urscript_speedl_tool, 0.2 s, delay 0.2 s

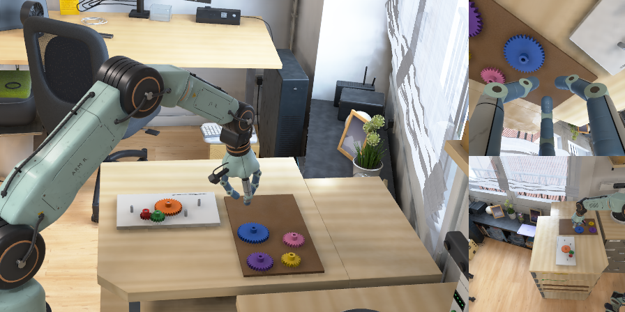R 83 938 1434, 16 98 14, -26 -10 96, 27, tips 0 -21 146, 18 11 146, -19 11 146. Base. Camera 1042, 3 50 87, 100 -6 0

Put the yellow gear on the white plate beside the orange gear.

speedl(in_tool([-0.088, -0.216, 0.061, 0.15, 0.19, -0.21]), a=5)
rq_move(207)
set_thumb([0.000, 0.000, 0.000])
set_index([0.000, 0.000, 0.000])
set_middle([0.000, 0.000, 0.000])
set_base([0.000, 0.000, 0.00])
